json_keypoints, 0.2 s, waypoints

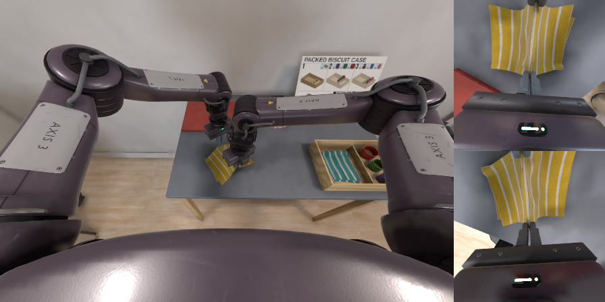R 430 -39 78, 6 4 -100, 52 -85 0, 4. L 539 27 77, -6 -4 -100, -52 85 0, 3. Base. Head 0 56. Camera 128 0 627, 55 0 -83, 0 -100 0
{"right": {"points": [422.8, -44.0, 197.3, 424.1, -28.7, 77.6, 436.6, -49.3, 77.6]}, "left": {"points": [546.1, 32.2, 197.0, 532.7, 37.4, 77.3, 544.9, 17.5, 77.3]}, "base": [0.0, 0.0, 0.000], "head": [0.001, 0.978]}

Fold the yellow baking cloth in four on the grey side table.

{"right": {"points": [419.8, -49.6, 246.0, 422.8, -33.4, 126.5, 435.1, -53.8, 126.5]}, "left": {"points": [541.1, 33.6, 245.0, 527.4, 39.6, 125.3, 539.9, 19.0, 125.3]}, "base": [-0.5, 0.3, 0.000], "head": [-0.005, 0.976]}
